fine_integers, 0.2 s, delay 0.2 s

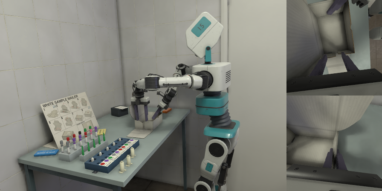R 497 47 34, 60 9 -80, 13 -99 -1, 13. L 483 253 83, 1 -7 -100, -99 -11 0, 62. Base. Camera -352 1555 559, 52 -83 -19, -85 -52 -6
49699,4749,3446,-29232,-1927,-9845,1302,48291,25340,8339,23022,-20598,854,6153,0,0,0

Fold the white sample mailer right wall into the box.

49886,4518,3445,-29372,-1802,-9932,602,47781,24425,11479,25340,-17084,675,6162,8,14,5
